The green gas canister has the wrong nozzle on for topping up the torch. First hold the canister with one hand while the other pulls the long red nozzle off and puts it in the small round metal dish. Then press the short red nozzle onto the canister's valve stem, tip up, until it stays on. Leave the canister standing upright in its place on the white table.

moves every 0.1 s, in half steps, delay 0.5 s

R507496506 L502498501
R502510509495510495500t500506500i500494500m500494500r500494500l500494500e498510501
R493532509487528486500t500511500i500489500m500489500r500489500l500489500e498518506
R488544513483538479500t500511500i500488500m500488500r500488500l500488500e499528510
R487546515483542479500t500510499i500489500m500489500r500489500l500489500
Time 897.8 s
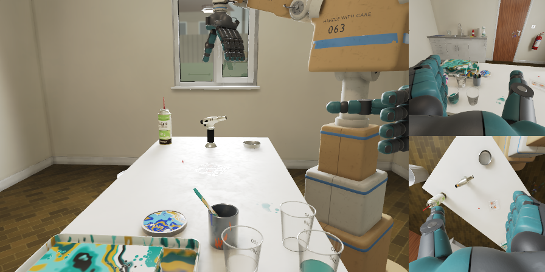C513 R517482571500600501565501424156t500404681i543593684m514593684r486593684l457593684e552405645 L581522393400507494494498600157t500597680i543407683m514407683r486407683l457407683e707510454

R486544519484542481500t500509499i500489500m500489500r500489500l500489500
R486542521486544482500t500510499i500489500m500489500r500489500l500489500 L504496499
R483538522486544484500t500510499i500490499m500490499r500490499l500490499
R485538525488544484500t500510499i500497499m500497499r500497499l500497499
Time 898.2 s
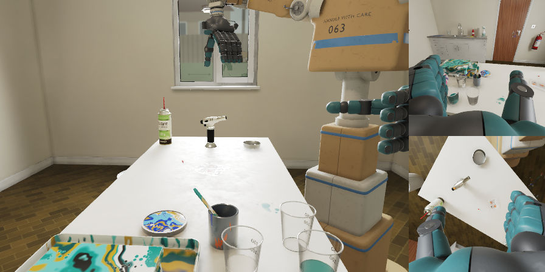C513 R515487571507600495554492416149t500410682i543586684m514586684r486586684l457586684e552407646 L581522393400507494494498600157t500597680i543407683m514407683r486407683l457407683e707510454

R484536529489544487500t500504500i500496500m500496500r500496500l500496500
R481536530487544486500t500505500i500497500m500497500r500497500l500497500
R481532532489546487500
R481532532489546487500t500511501i500495500m500495500r500495500l500495500
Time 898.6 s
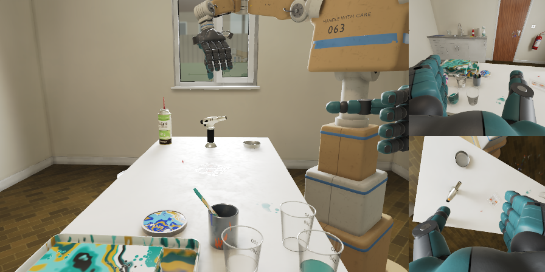C513 R511498574518596479522475406125t500421681i543573684m514573684r486573684l457573684e552412648 L581522393400507494494498600157t500597680i543407683m514407683r486407683l457407683e707510454

R482530534491546489500t500502500i500499500m500499500r500499500l500499500
R482530536491546489500
R480528536490546491500
R480526536490546491500
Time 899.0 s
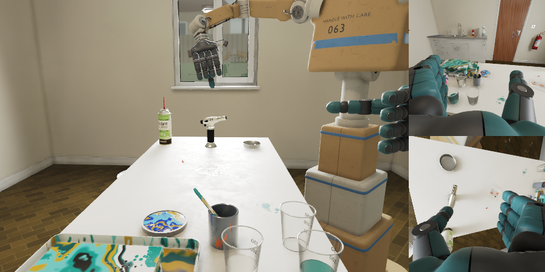C513 R506507579519591463486465407114t500428680i543568684m514568684r486568684l457568684e554416651 L581522393400507494494498600157t500597680i543407683m514407683r486407683l457407683e707510454

R479524538490546493500
R479524538490548493500
R479522538490548493500
R479520540489548495500
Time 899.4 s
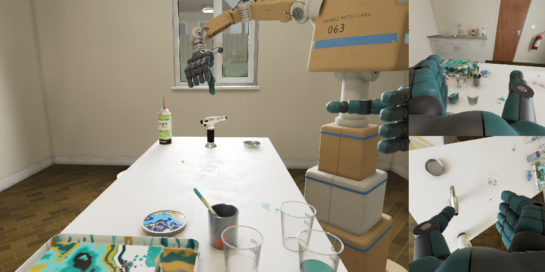C513 R500514586513586450452462421108t500432681i543566684m514566684r486566684l457566684e557419654 L581522393400507494494498600157t500597680i543407683m514407683r486407683l457407683e707510454

R479520538489548495500
R482520534489546495500
R482520534488546497500
R482520536487548496500
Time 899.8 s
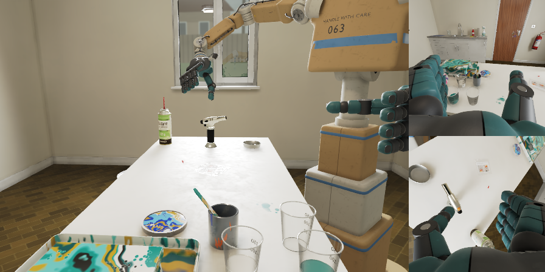C513 R494521594499581441425460447109t500431681i543566684m514566684r486566684l457566684e560422657 L581522393400507494494498600157t500597680i543407683m514407683r486407683l457407683e707510454

R480516536486548498500
R476512533487546501500
R477514531485546500500
R481516532485548500500
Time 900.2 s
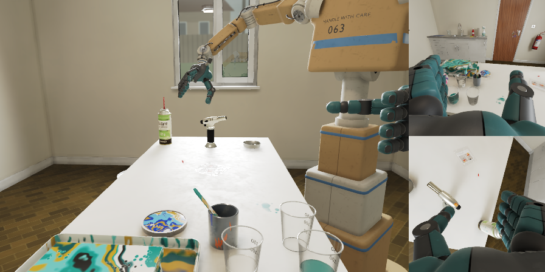C513 R488527601481576438410461480109t500431681i543566684m514566684r486566684l457566684e564426661 L581522393400507494494498600157t500597680i543407683m514407683r486407683l457407683e707510454

R487518534485548500500
R494522536486546498500
R499518527490534499500
R503504513496516499500
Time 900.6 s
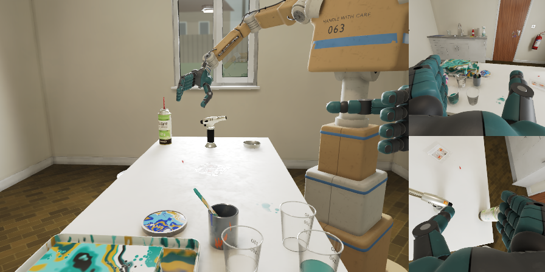C513 R481531609460570440409463517109t500431680i543566684m514566684r486566684l457566684e569431664 L581522393400507494494498600157t500597680i543407683m514407683r486407683l457407683e707510454

R504494501500504500500
hold
hold
R504494501499502502500
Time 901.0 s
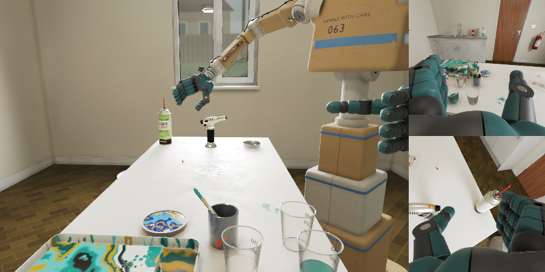C513 R478537616442564450420468551109t500431680i543566684m514566684r486566684l457566684e576439668 L581522393400507494494498600157t500597680i543407683m514407683r486407683l457407683e707510454

R497496503498510501500
R484500504493522502500
R472506505486534505500
R465514505482546505500
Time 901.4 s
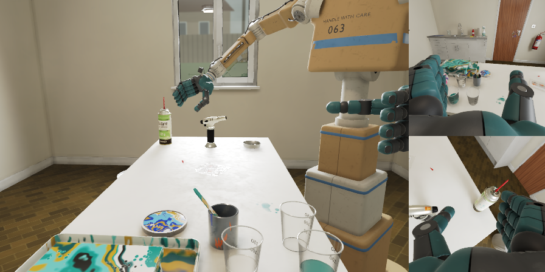C513 R477537617440564452422469555109t500431680i543566684m514566684r486566684l457566684e577441668 L581522393400507494494498600157t500597680i543407683m514407683r486407683l457407683e707510454

R466522503479556502500
R474528495475558499500
R485536487474556497500
R493538481474552495500
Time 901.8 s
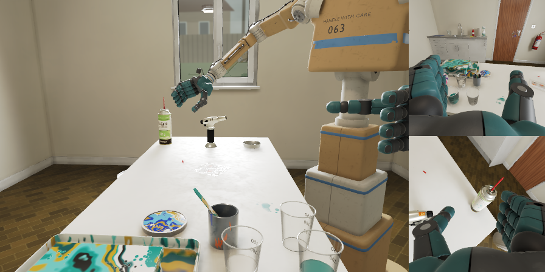C513 R474538617434562457429470564109t500431680i543566684m514566684r486566684l457566684e578444668 L581522393400507494494498600157t500597680i543407683m514407683r486407683l457407683e707510454

R500534477477544494500
R506524479483532493500
R506514485491518495500
hold
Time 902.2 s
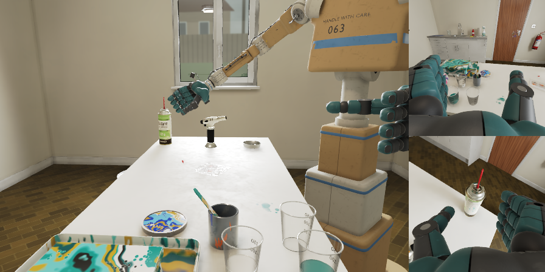C513 R466545618420556476461484591109t500431680i543566684m514566684r486566684l457566684e582462665 L581522393400507494494498600157t500597680i543407683m514407683r486407683l457407683e707510454

R504498501
R503496503500500500500
hold
R501496498t500502500i500498500m500498500r500498500l500498500
